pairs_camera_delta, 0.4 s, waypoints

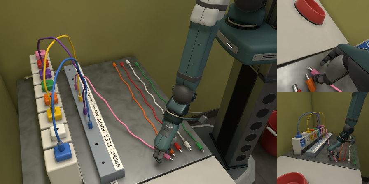R 87 224 839, -1 76 64, -62 50 -60, 18, tips 15 22 125, 15 68 126, 6 43 74. Base. Camera 726, 1 -77 -64

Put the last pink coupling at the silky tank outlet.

position x=-1 y=+0 z=+0 rotation rx=-0.4 ry=-0.2 rz=+0.3 grip=-11 thumb thumb_x=+2 thumb_y=+12 thumb_z=-1 index index_x=+0 index_y=+0 index_z=+0 middle middle_x=+0 middle_y=+0 middle_z=+0 | base forward=+0 left=+0 turn_left=+0.0
